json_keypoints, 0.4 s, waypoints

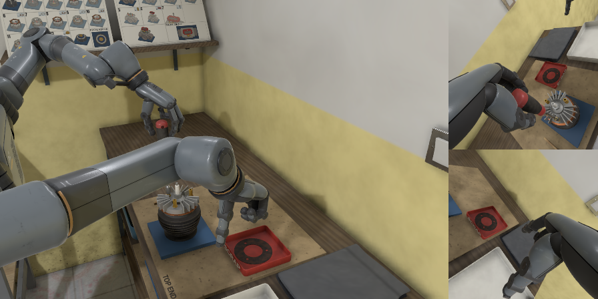R 517 -339 284, 0 1 -100, 94 35 0, 71, tips 17 -13 122, 29 105 124, 6 43 74, -13 40 66. L 488 57 349, -1 1 -100, -84 54 1, 39, tips 17 -19 123, 26 -75 124, 6 -75 124, -13 -40 66. Base. Camera 223 -862 738, 40 81 -43, 89 -45 -2
{"right": {"points": [516.8, -339.8, 403.5, 474.1, -354.7, 283.5, 559.0, -323.3, 283.5], "thumb": [16.5, -13.0, 121.8], "index": [28.9, 104.6, 124.0], "middle": [5.6, 43.4, 74.4], "ring": [-13.1, 40.1, 66.3]}, "left": {"points": [489.4, 56.2, 468.5, 463.4, 73.0, 348.9, 513.3, 41.4, 348.2], "thumb": [17.2, -19.1, 123.3], "index": [26.1, -74.6, 124.2], "middle": [5.6, -74.7, 124.2], "ring": [-13.1, -39.8, 66.1]}, "base": [0.0, 0.0, 0.000]}

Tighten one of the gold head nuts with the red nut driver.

{"right": {"points": [516.5, -340.8, 403.6, 475.0, -355.0, 283.3, 559.1, -324.0, 284.0], "thumb": [16.6, -13.0, 121.8], "index": [28.8, 105.0, 124.2], "middle": [5.6, 43.5, 74.5], "ring": [-13.3, 40.1, 66.0]}, "left": {"points": [489.0, 54.8, 469.6, 460.2, 45.5, 349.8, 516.2, 65.0, 349.5], "thumb": [17.3, -18.9, 123.3], "index": [25.6, -74.7, 124.2], "ring": [-13.3, -39.9, 65.8]}}
